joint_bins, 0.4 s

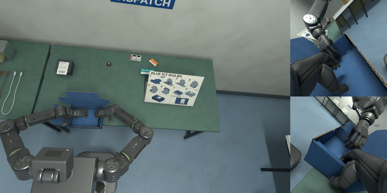R joints 56 42 -81 97 92 -48 -48, 446 -68 831, -1 6 -100, 0 100 6, 30, tips 13 16 104, 18 58 104, 3 59 104, -11 58 102, -23 60 92. L joints 57 47 -82 113 69 -46 -14, 428 65 862, 5 0 -100, -24 97 -1, 50, tips 12 -6 104, 18 -69 105, 4 -69 103, -10 -72 101, -27 -92 83. Torso joints 748. Base. Camera 96 -260 2227, 36 -10 -93, 3 -99 12

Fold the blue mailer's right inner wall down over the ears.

131 128 124 128 130 130 128 0 131 151 118 128 113 122 128 117 126 128 124 128 128 124 128 122 113 119 107 134 136 116 166 128 128 128 127 127 128 128 128 128 128 128 128 131 142 136 128 128 128 128
